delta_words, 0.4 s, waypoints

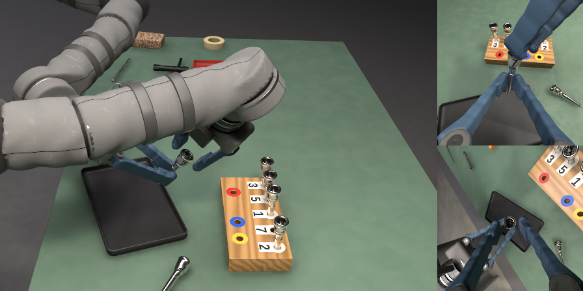R -16 530 780, -29 80 53, 73 54 -42, 35. L -60 592 798, 76 64 13, 5 14 -99, 10. Camera 708, 3 55 83, 100 -6 0

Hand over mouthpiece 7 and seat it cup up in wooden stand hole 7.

R left 9 down 22 away 15 tipaway 0 L right 0 tipaway 0 close 10
